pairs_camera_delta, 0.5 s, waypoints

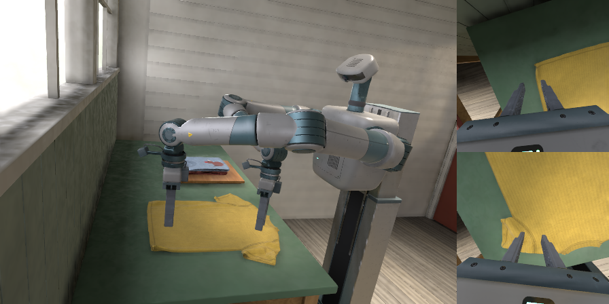R 110 248 1085, -16 98 15, 25 -11 96, 46. L -174 193 926, -12 95 28, -14 -30 94, 44. Base. Camera 590, 12 -95 -28

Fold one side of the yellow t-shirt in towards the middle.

R: position x=+16 y=+54 z=-82 rotation rx=+4.6 ry=-3.7 rz=-2.1 | L: position x=-32 y=+35 z=+26 rotation rx=+0.7 ry=-7.2 rz=-1.7 | base forward=+0 left=+0 turn_left=+0.0
